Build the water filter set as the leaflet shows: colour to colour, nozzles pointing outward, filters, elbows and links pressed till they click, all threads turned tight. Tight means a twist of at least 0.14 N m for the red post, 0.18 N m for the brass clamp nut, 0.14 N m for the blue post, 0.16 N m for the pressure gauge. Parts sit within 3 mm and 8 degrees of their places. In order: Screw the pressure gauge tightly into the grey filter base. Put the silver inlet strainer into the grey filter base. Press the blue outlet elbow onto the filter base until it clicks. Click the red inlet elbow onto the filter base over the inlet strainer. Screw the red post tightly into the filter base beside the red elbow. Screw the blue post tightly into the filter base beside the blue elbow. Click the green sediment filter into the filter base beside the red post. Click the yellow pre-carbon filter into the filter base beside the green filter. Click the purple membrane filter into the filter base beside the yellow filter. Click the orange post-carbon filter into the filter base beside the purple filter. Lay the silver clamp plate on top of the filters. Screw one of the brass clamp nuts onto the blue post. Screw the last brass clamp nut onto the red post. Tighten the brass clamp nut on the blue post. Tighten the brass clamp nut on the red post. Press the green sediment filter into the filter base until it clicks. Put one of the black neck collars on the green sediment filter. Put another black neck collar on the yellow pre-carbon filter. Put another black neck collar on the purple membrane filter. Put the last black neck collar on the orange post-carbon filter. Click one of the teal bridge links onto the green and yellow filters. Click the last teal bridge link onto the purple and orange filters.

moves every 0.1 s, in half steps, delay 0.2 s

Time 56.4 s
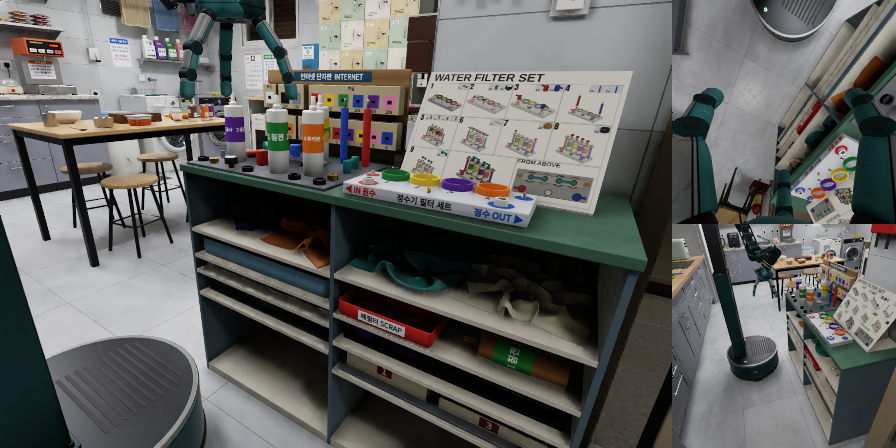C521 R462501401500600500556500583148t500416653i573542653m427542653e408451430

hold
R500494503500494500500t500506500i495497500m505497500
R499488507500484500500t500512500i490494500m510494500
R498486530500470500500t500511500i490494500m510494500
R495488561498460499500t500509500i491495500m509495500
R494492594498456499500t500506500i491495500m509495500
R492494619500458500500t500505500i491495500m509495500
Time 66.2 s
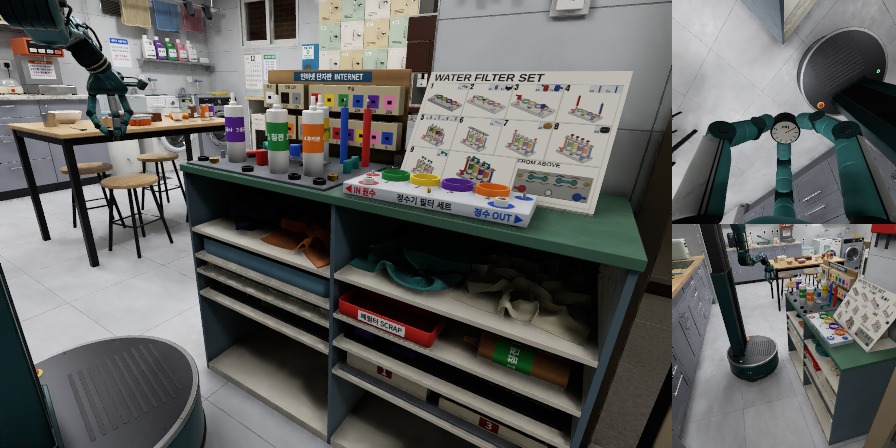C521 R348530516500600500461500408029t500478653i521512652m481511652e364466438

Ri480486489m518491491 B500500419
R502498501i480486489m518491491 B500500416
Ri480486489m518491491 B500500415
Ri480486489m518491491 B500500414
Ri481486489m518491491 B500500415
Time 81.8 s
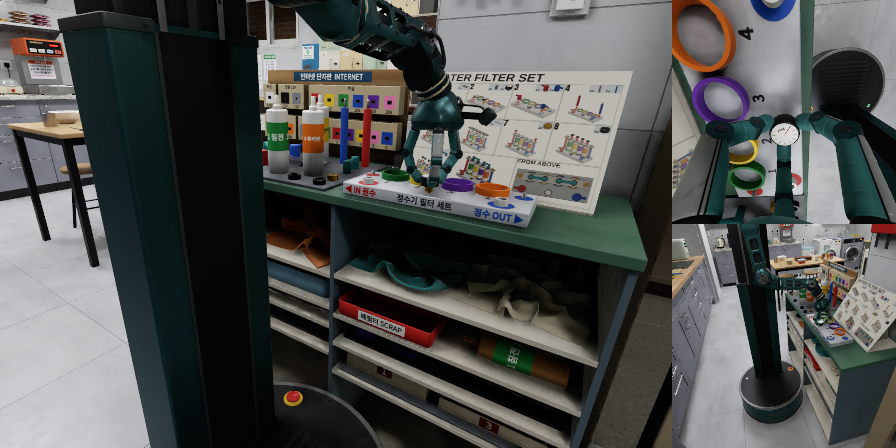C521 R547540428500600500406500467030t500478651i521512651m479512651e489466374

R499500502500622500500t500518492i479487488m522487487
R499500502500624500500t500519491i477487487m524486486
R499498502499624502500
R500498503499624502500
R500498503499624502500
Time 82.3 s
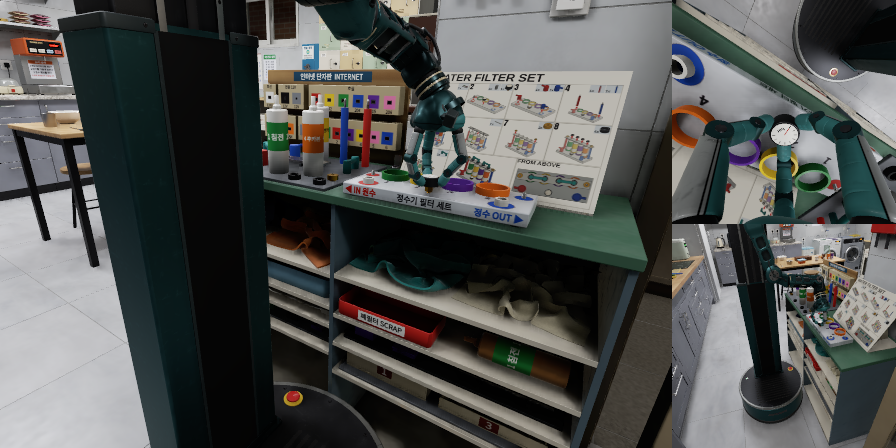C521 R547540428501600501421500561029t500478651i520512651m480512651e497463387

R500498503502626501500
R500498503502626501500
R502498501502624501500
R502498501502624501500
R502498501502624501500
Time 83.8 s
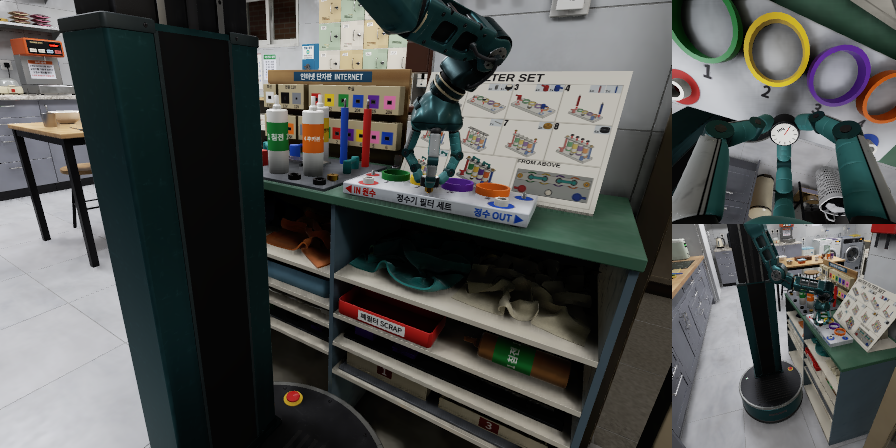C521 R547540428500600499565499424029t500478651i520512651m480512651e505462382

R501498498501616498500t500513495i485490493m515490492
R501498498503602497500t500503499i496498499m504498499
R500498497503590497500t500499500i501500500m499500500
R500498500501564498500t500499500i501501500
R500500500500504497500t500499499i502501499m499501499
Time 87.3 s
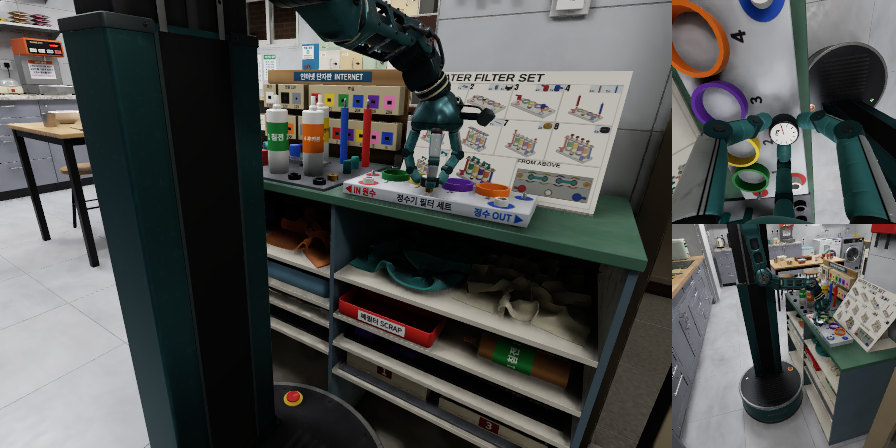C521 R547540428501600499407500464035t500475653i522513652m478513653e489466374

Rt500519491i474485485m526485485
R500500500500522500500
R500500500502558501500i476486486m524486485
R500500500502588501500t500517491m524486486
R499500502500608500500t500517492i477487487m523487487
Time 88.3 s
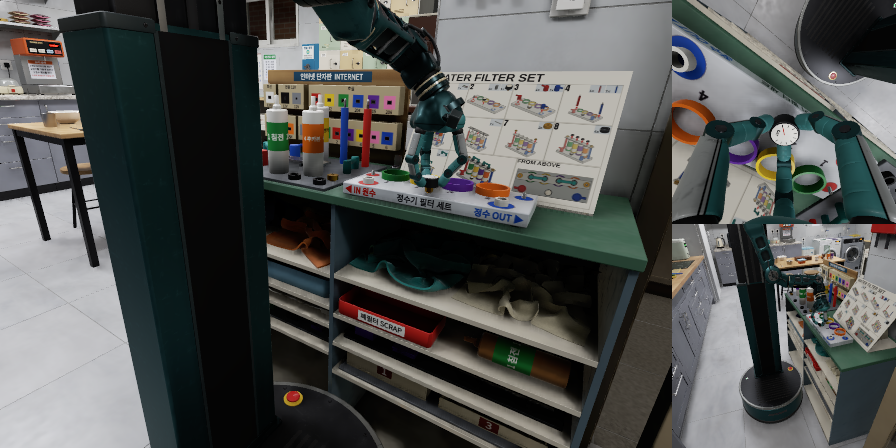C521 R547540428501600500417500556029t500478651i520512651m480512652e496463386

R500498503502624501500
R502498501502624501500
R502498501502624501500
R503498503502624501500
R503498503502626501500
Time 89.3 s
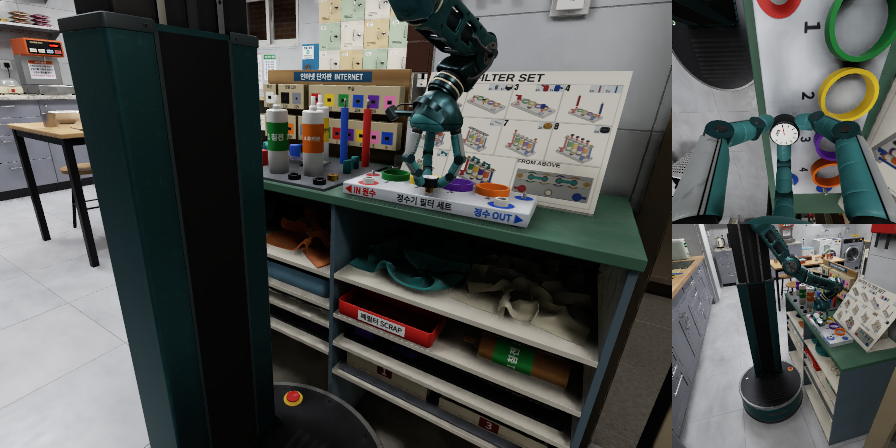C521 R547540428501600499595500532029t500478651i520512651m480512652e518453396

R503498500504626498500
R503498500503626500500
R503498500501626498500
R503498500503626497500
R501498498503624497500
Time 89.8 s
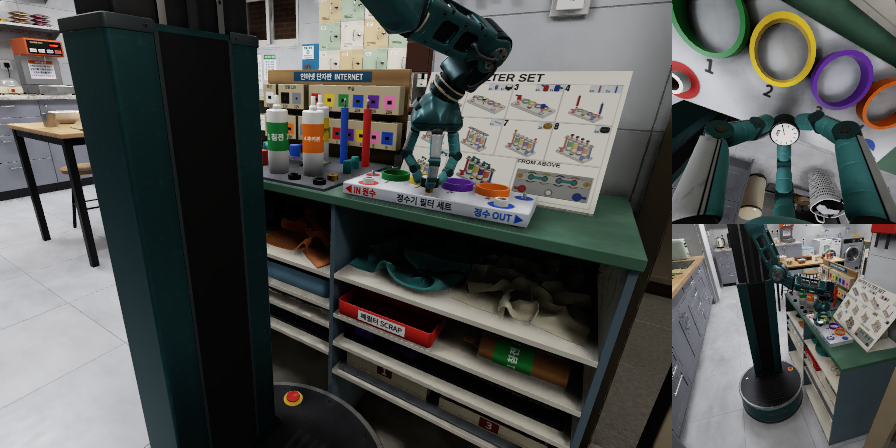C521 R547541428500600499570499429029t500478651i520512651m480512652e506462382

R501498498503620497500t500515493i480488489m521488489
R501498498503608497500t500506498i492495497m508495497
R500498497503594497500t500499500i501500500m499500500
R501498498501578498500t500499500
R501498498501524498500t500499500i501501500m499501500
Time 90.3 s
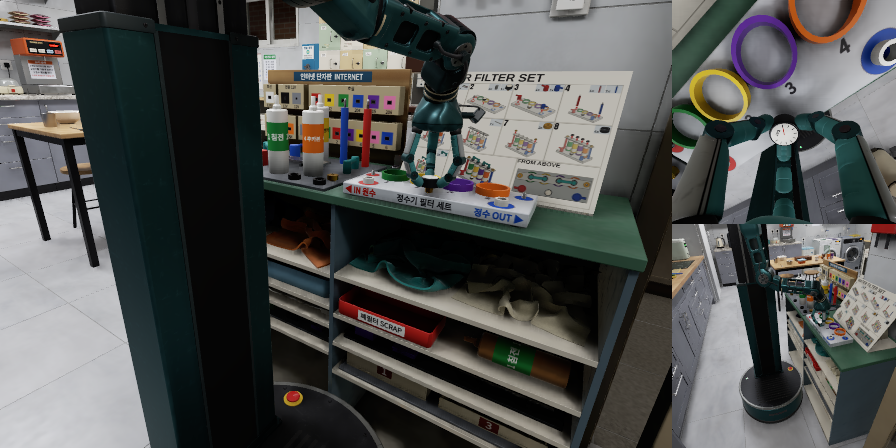C521 R547541428500600499472499404030t500477651i520512652m479512652e491466373

R500500500501462498500t500499500i502501500m498501500
R500500500501424498500t500497500i503502500m497502500
R502500501500404500500t500497499
R502500501500392500500
R503500503500382500500t500499500i502501500m498501500
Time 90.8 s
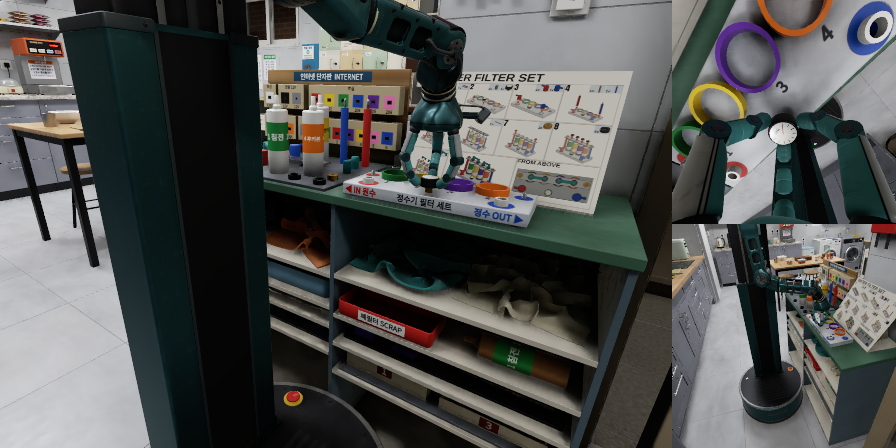C521 R547541428500600499469499405037t500473652i523513652m477513652e490466373

R503500503500378500500t500499501
R504498501500376500500t500498501
R503498500499376502500i501501500
R500500500499376502500
R500500500499376502500
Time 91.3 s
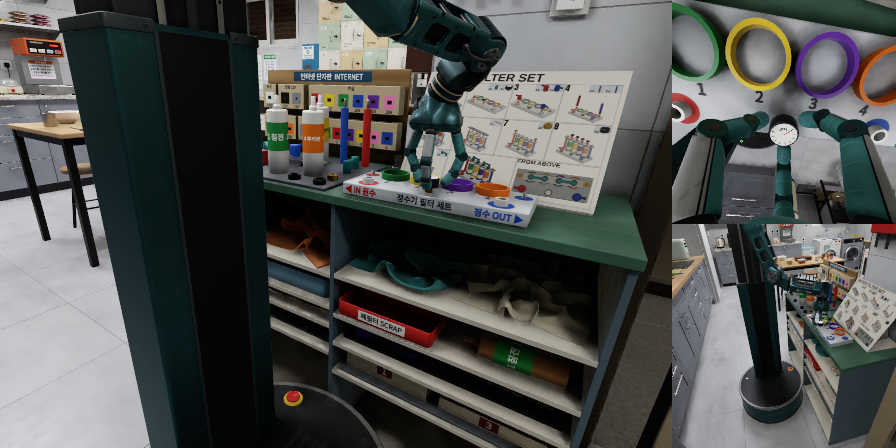C521 R547541428501600500566499425043t500470652i526515652m474515652e505462381

R499498502499376502500
R499498502499376502500
R499500502497376500500
R500500500498376499500
R500498500500376500500
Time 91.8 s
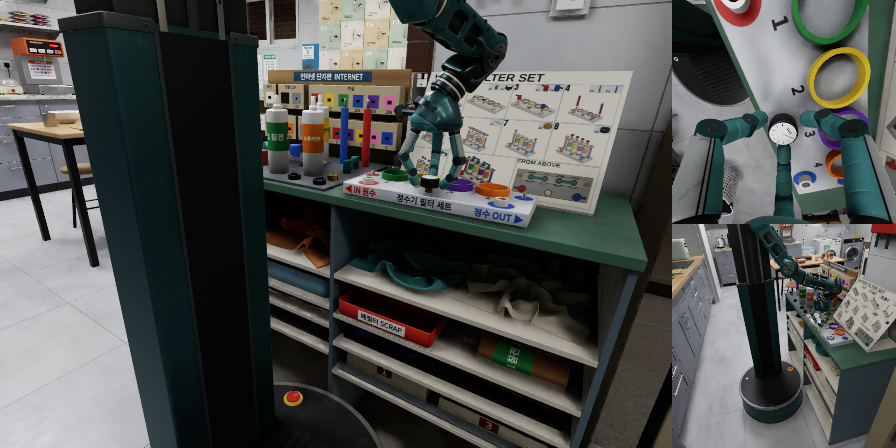C521 R547541428500600500596499527044t500470652i526515652m474515652e518454395

R498500499499378502500
R497500500498378499500
R497500500498376499500
R498500499498376499500
R500500500500378500500
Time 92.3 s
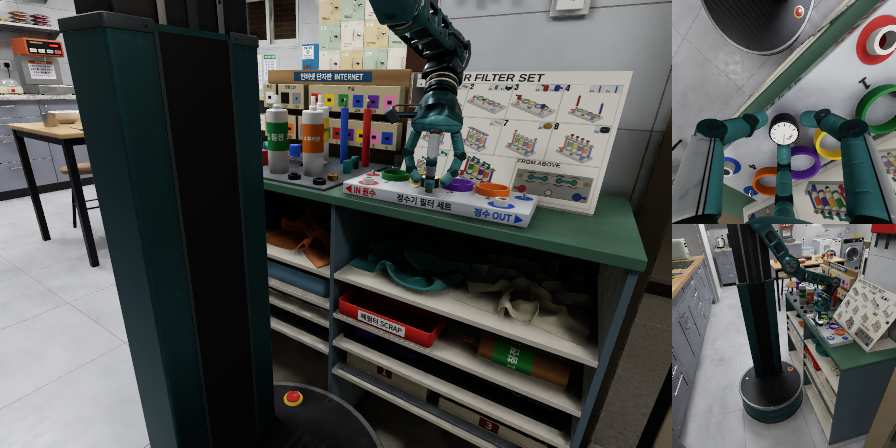C521 R547541428500600500518500598044t500470652i526515652m474515652e511455400

R498500499500378500500
R498500499500376500500
R498500499498376499500
R498500499500378500500t500501500m501499500
R500500497501388498500t500505500i497498500m504498500
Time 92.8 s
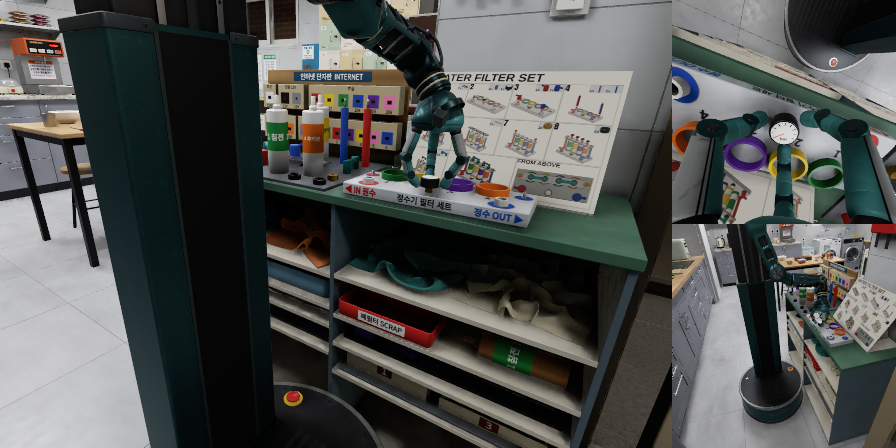C521 R547541429499600500419500559044t500470652i526515652m474515652e497463387

R501500498501400498500
R501500498501414498500t500505500i497498500m504498500
R500500500500448500500t500504500i497498500m503498500
Ri497498500
Rt500503499i497498499m504497498
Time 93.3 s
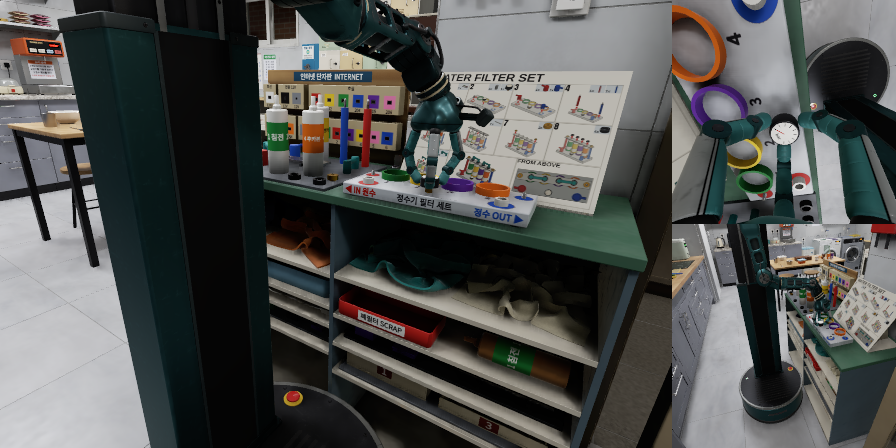C521 R547540428500600499406500467036t500475652i524514652m477513652e489466374

Rt500508497i490494496m511493495
Rt500514494i484491492m518490491
Rt500514493i483490491m518489490
R501500498500524500500
R501500498502560501500
R498500499500588500500t500515493i482490490m519489489
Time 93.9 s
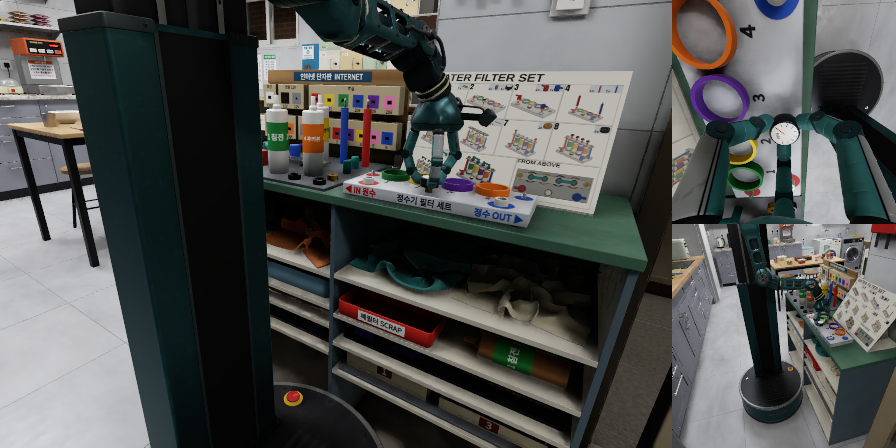C521 R547541428500600499409500460030t500478652i521512651m480512652e489466373

R498500499500606500500i481489490m520488489
R500500500500618500500t500517492i480488489m521487488
R500498500500624500500t500519491i478487487m524486486
R500498500500624500500i477487487
R500498500500624500500
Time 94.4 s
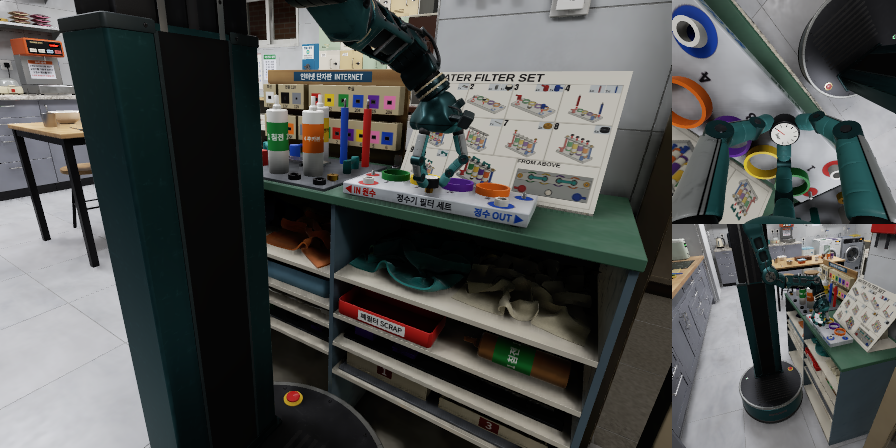C521 R547541428500600500407500536029t500478651i521512651m480511651e494464383

R499498502500624500500
R500498503500624500500
R502498501500624500500
R502498501502624501500
R502498501502624501500
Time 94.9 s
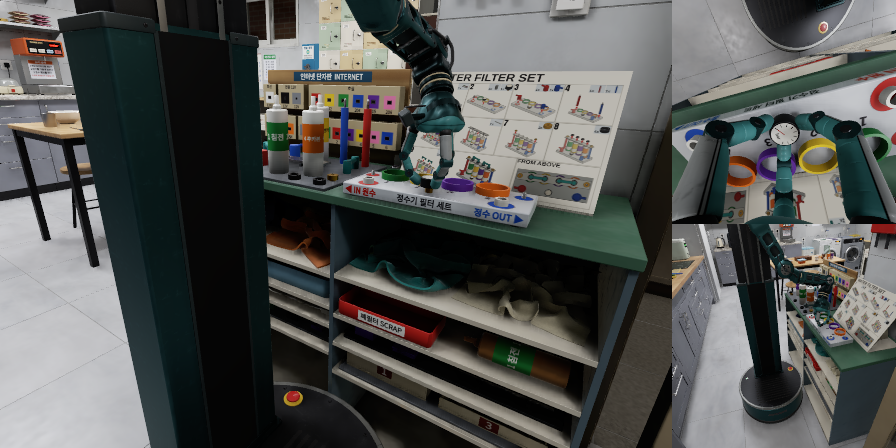C521 R547541428501600500492500600029t500478651i520512651m480511651e507457398

R502498501502624501500
R502498501502624501500
R502498501501624498500
R502498501501624498500
R503498503501624498500
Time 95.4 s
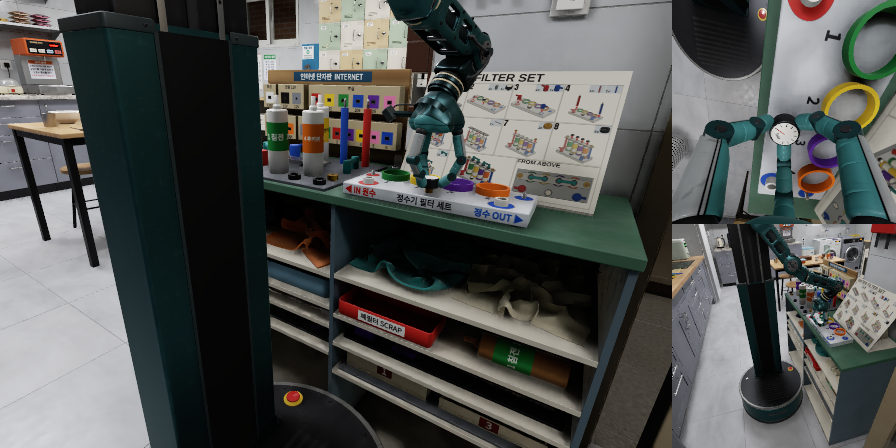C521 R547541428500600500586500551029t500478651i520512651m480511651e518452398

R504498501501624498500
R503498500501624498500
R503498500501624498500
R503498500501624498500
R503498500501624498500
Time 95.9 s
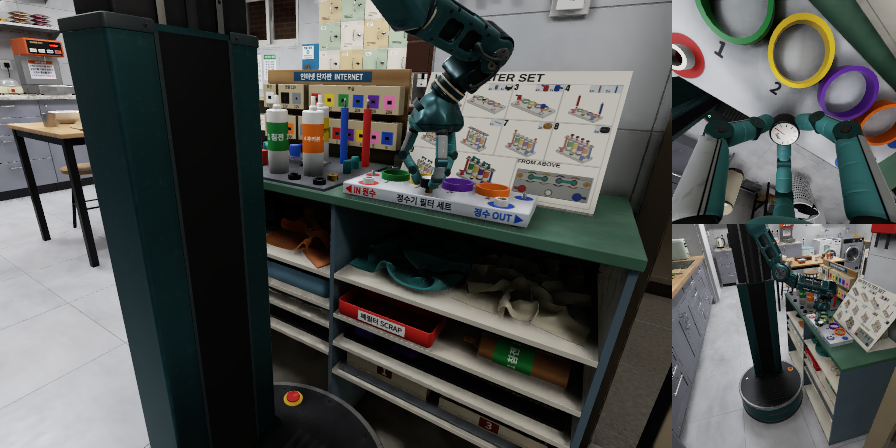C521 R547541428500600499584499445029t500478651i520512651m480511651e510460385

R501498498501622498500
R501498498500618497500t500516493i482489490m520488489
R501498498500604497500t500506498i493496497m508495497
R501498498500588497500t500499500i501500500m499500500
R501498498500578497500t500499500
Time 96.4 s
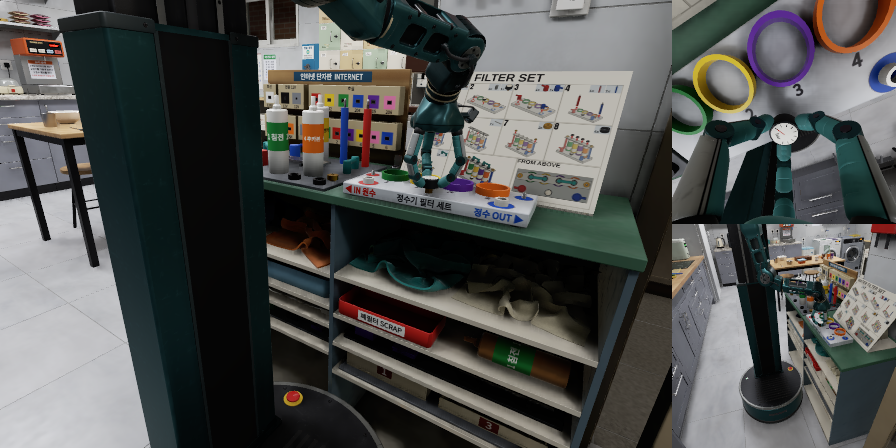C521 R547541428499600499489499401029t500478651i520512651m480511652e493465374

R501498498501528498500t500498500i501501500m499501500
R498500499500468500500i502501500m499500499
R498502499499430502500t500497499i503502500m498501499
R500504500499410502500t500497499i502501500m498501499
R500502500500394500500
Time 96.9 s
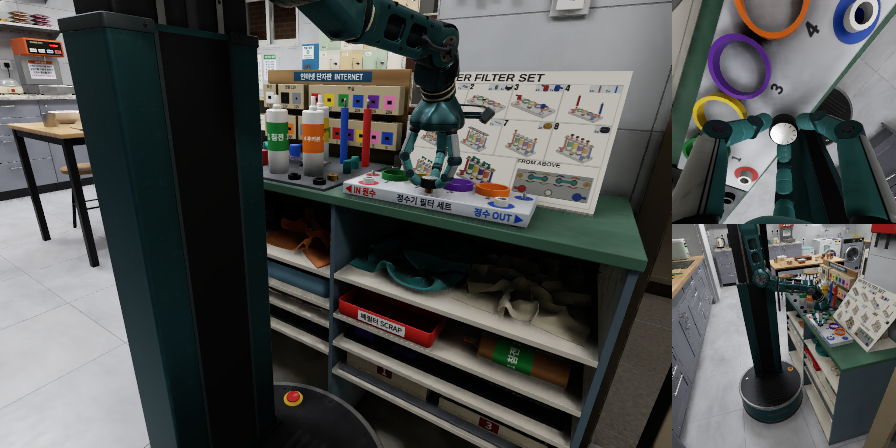C521 R547540428500600500453500412035t500475652i522513651m477513652e489466372

R502500501500382500500t500498500i501500500m498501500
R502498501500376500500t500498501i502501501m498501501
R502498501500376500500
R502500501499376502500i502501501
R502500501499376502500
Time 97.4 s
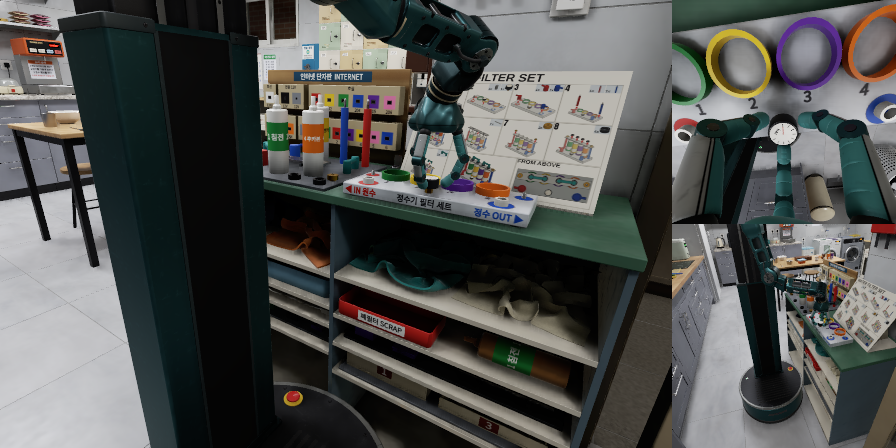C521 R547541428501600499545499411041t500471651i525514652m475515652e501464379

R500500500499376502500t500499500
R498500499499376502500
R499498502497376500500
R499498502497376500500
R499500502499376502500
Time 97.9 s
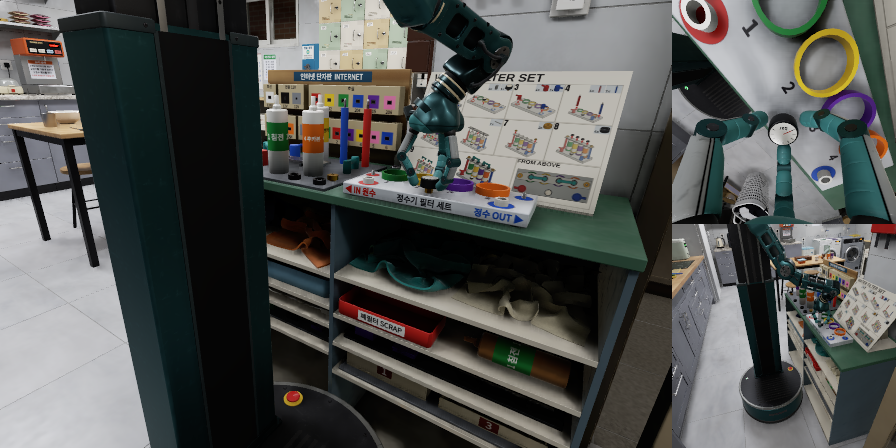C521 R547541428501600501600499501044t500469652i526515652m474515652e516456392

R499500502499378502500
R500500500500378500500
R500498500498376499500
R498500499498376499500
R498500499498376499500
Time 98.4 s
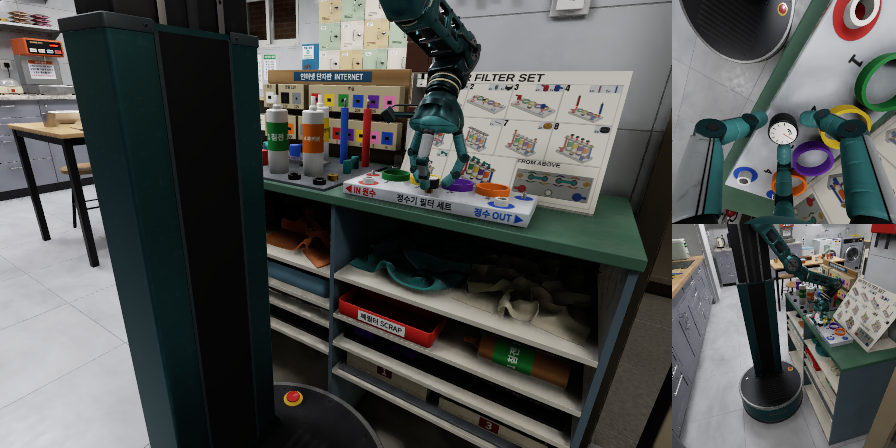C521 R547541429500600501543499590044t500469652i526515652m474515652e515453401

R498500499500378500500
R498500499500378500500
R498500499500376500500
R498500499498376499500
R498500499501376498500
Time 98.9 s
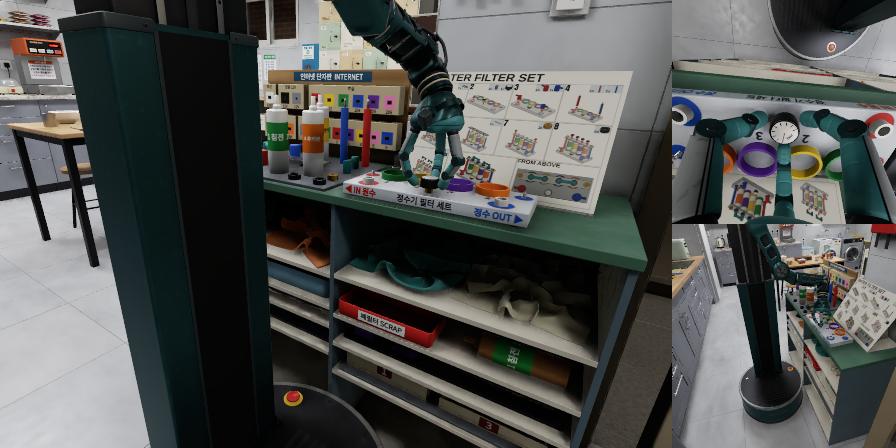C521 R547541429500600500438500578044t500469652i526515652m474515652e500461391

R498500499501386498500t500504500i496498500m504498500
R500500497501398498500
R500502500500410500500t500504500i496497500m504498500
R501500498500442500500t500504500i496498500m504498500
R503500500t500502500i499500500m501500500
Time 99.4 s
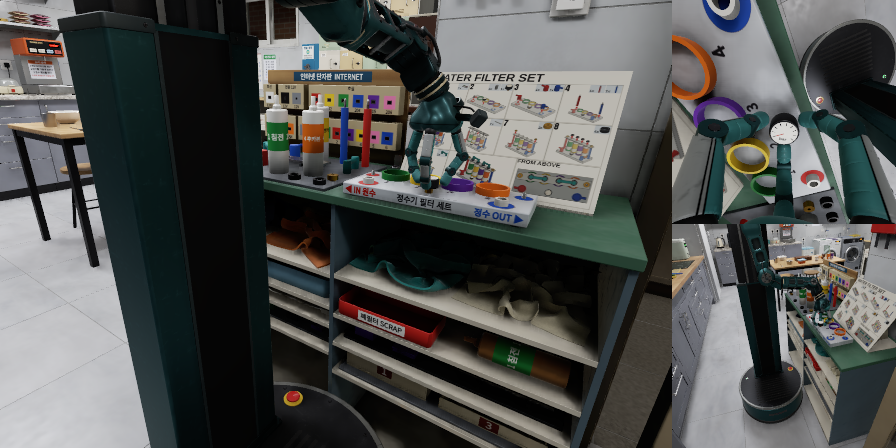C521 R547541428500600499401500485039t500472652i524514652m476514652e490466376

R500500500502496501500t500504498i494496497m506496497
Rt500510496i485491493m515491493
Rt500513494i481489490m519489490
R500500500500504500500
R500500500500534500500t500512495i481489490m518489490
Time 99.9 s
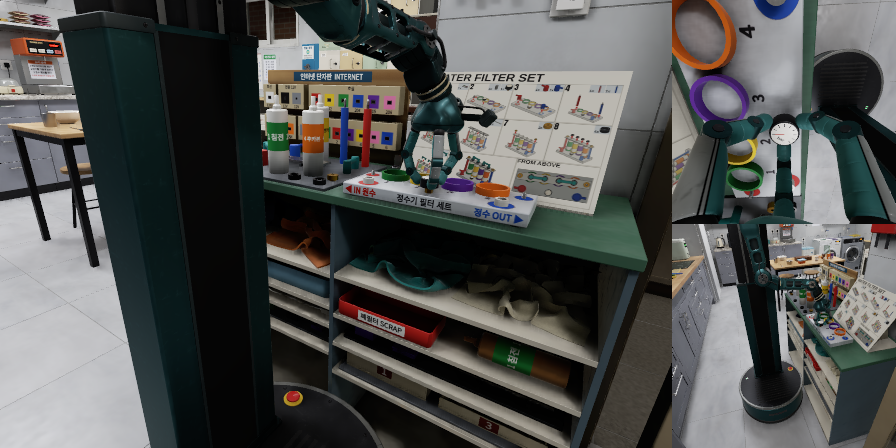C521 R547541428500600500409500459031t500476651i521512652m479512652e489466373

R500500500500570500500t500512495m519489490
R500500500500596500500t500513494i480489489
R500500500500610500500m520489489
R500500500500620500500t500515493i478487487m522487487
R500498500500624500500t500517492i476486485m524486485
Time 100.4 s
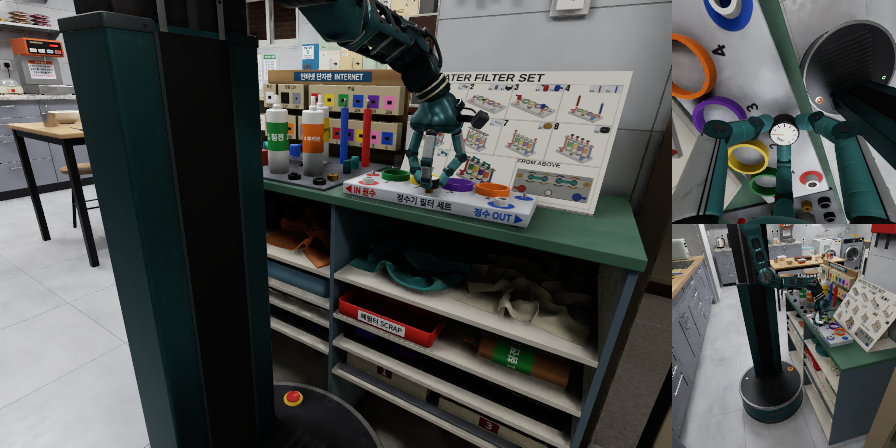C521 R547541428500600500400500501030t500477651i520512652m480512651e491465378

R502498501500624500500m524486486
R502498501500624500500
R502498501500624500500
R502498501500624500500
R502498501502624501500
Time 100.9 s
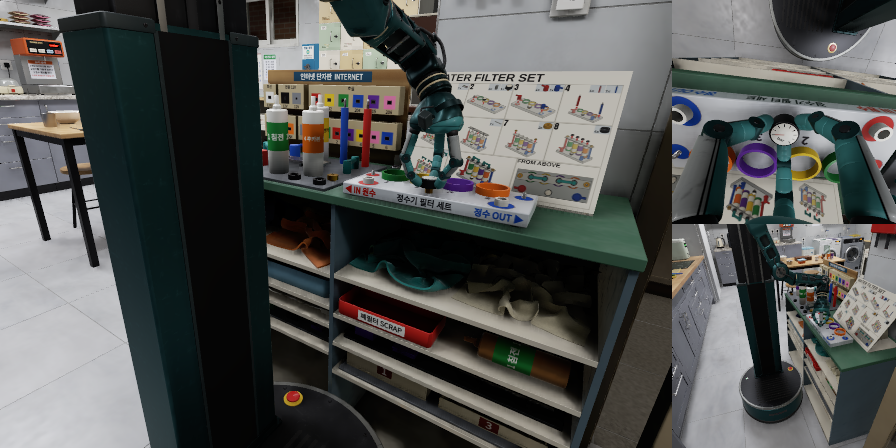C521 R547541428501600501455500589029t500477651i520511651m480511651e502460394

R502498501502624501500
R502498501502624501500
R502498501502626501500
R503498500503626500500
R503498500503626500500
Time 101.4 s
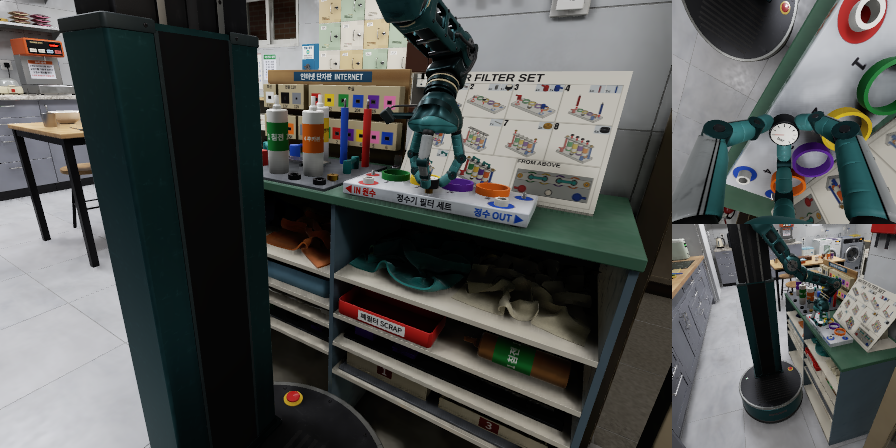C521 R547541428501600499560500580029t500477651i520511651m480512651e516452401

R500498500503626500500
R500500500503628500500
R501500498500474500500
Rt500519491i478486487m522487486
hold
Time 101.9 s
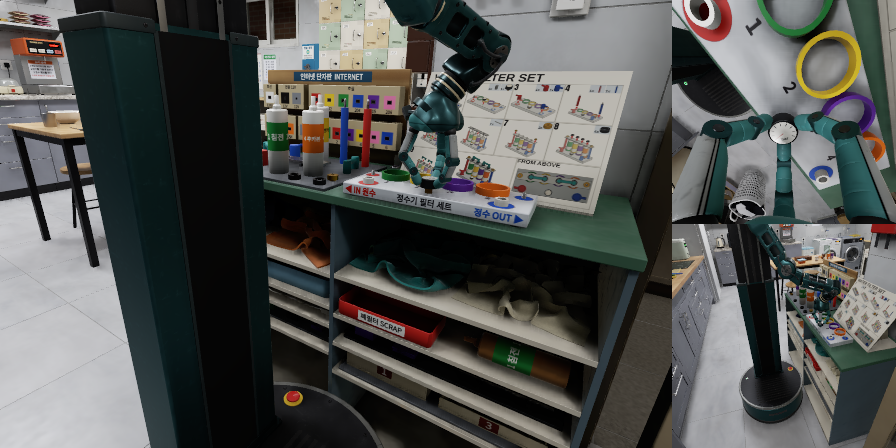C521 R547541428501600499598499482029t500476651i519511651m481511651e515457390

hold
hold
R498500499501520498500t500518492i479486488m521487488
R496500499502542501500t500517493i480487489m520488489
R497500500502552501500i480487489m519488489
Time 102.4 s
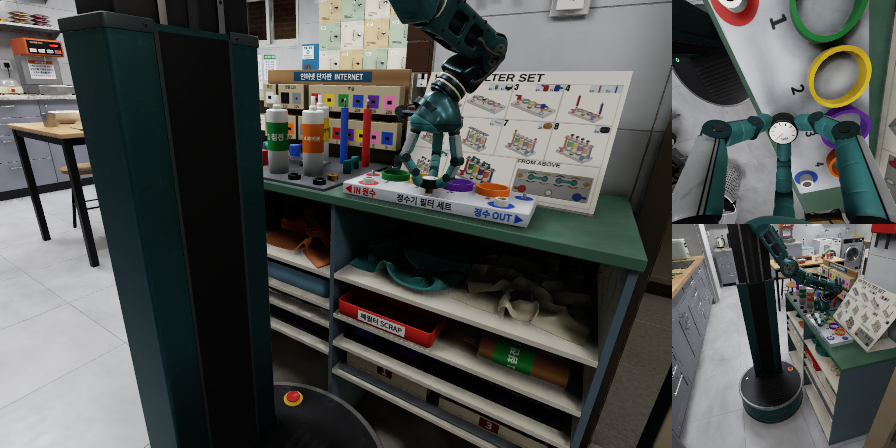C521 R547541428501600499599499515029t500476651i519511651m481511651e517454394

R497500500502554501500t500516493i481487490m518488490
R497500500500556500500i481487490m518488490
R497500500500552500500i482487490m518488490
R498500499500534500500t500515493i482487490m518488490
Ri482487490m518488490
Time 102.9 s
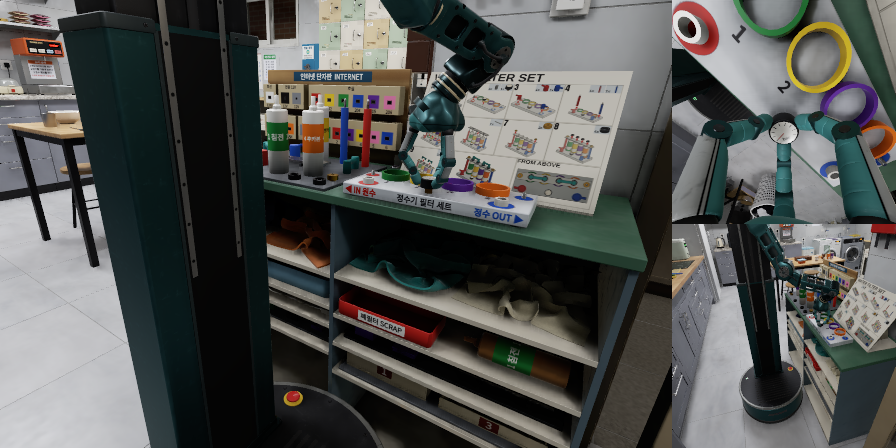C521 R547541428500600500596500473029t500476651i520511651m480511651e513458388

Ri482487490m518488490
Ri482487490m517488490
R497502500500504500500i483487490m517488490
R497502500500516500500i483487490m517488490
R497500500500530500500i483487490m517488490
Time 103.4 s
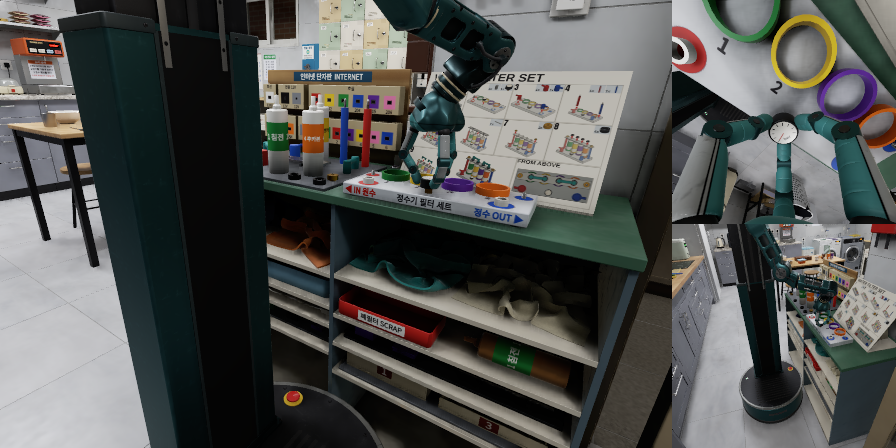C521 R547541428500600500591500459029t500476651i520511651m481511651e512459387

R497500500500536500500i483487490m517488490
R500500500500534500500t500514494i482486490m517488490
R500500500502524501500t500513494i482486490m518488490
Ri482486490m518487490
Ri482487490m518487490
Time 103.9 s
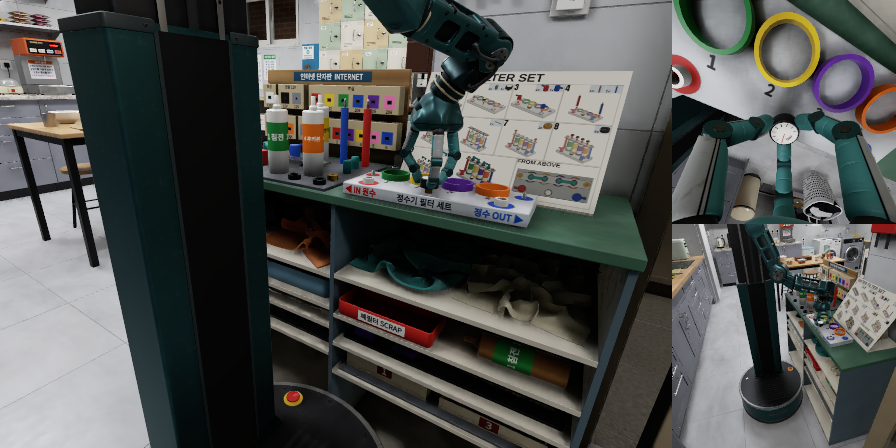C521 R547541428500600500580500439029t500477651i520512651m480512651e509461384

Ri482487490m518487490
R498502499500504500500i482487490m518487490
R498502499500518500500i482487490m518487490
R498500499500534500500i483487490m518487490
R498500499501542498500i483487490m518488490
R500500500501542498500i482486490m517488490
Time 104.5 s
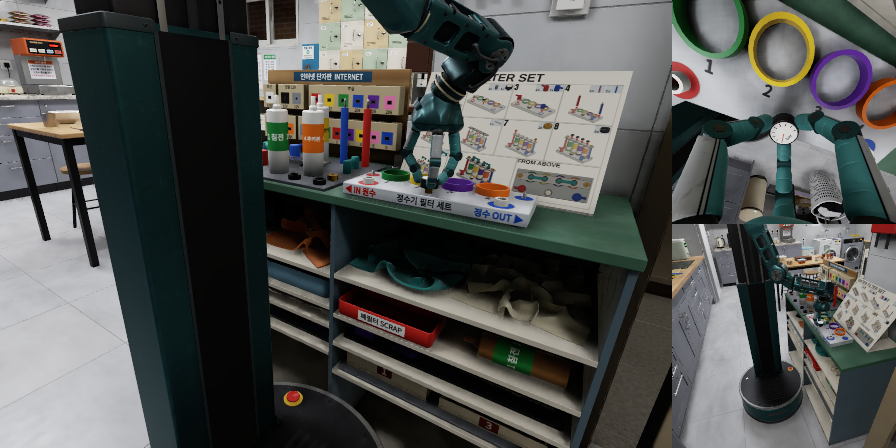C521 R547541428500600500576500434029t500477651i520512651m480511651e508461383

R500500500500528500500i482486490m517488490
Ri482486490m517488490
Ri482486490m517488490
Ri482486490m517488490
R500500500500504500500i482486490m517488490
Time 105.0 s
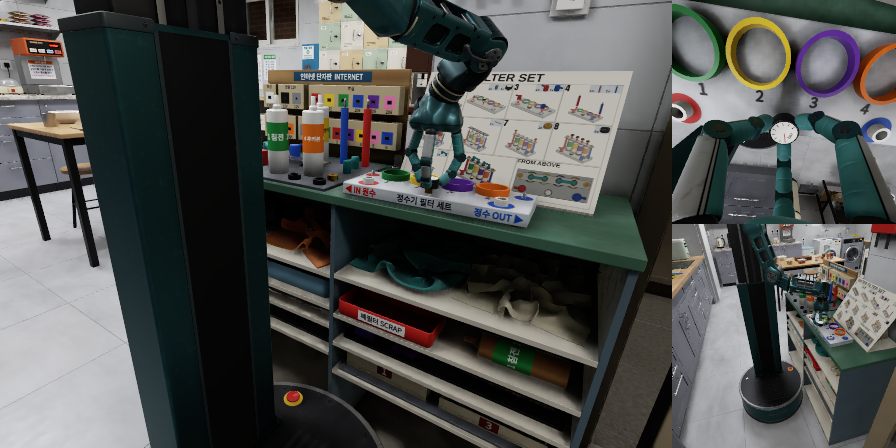C521 R547541428500600500557500417030t500477651i520512651m480511651e503463380

R500500500500518500500i482486490m517488490
R500500500500534500500i482486490m517488490
R500500500500542500500t500514494i482486490m517488491
R500500500500542500500i483486490m517488491
R500500500500528500500i482486490m517488491
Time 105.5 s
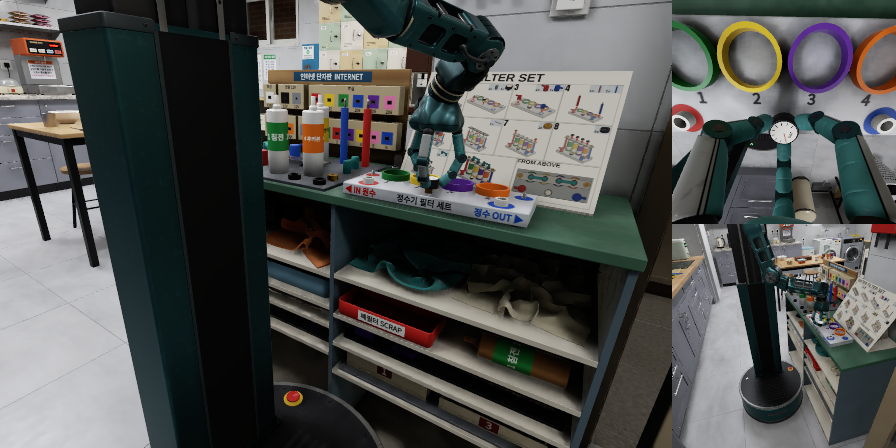C521 R547541428500600500544500410029t500477651i520512651m481511651e502463379

Ri483486490m517488490
Ri483486490m517488490
Ri483486490m517488490
Rt500511495i487489493m513491493
Rt500504499i495496498m505497498
Rt500499500i501500500m499500500
Rt500499500
R500498500t500498500i501501500m499501500
